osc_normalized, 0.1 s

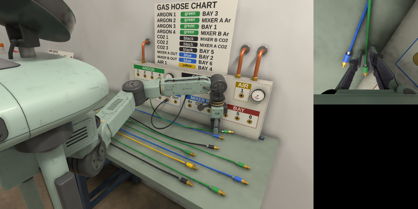R 815 -197 22, 18 -1 -98, 88 44 16, 20. Base. Camera -8 -458 519, 73 55 -41, 60 -80 -1

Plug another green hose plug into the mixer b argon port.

[0.000, 0.000, 0.000, 0.000, 0.000, 0.000, 1.00, 0.000, 0.000, 0.000]
